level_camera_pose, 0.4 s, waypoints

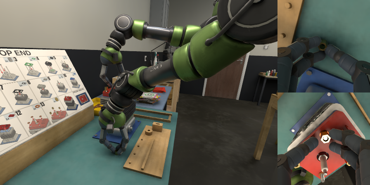R -104 139 625, 6 99 11, 81 -11 58, 16, tips 0 -17 145, 12 17 146, -12 15 146. L -68 336 441, 11 99 -5, -99 11 0, 1, tips 0 10 145, 12 -12 147, -12 -4 145. Base. Camera 354, 1 27 96, 100 -4 0
R474535406506599511581489558016t500500500i500500500m500500500 L483584360511599495401511500001t500500500i500500500m500500500 B500500500

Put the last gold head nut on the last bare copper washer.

R474532406506599511581489558016 L483584360512599495401512500000t500489495i500515494m500505498
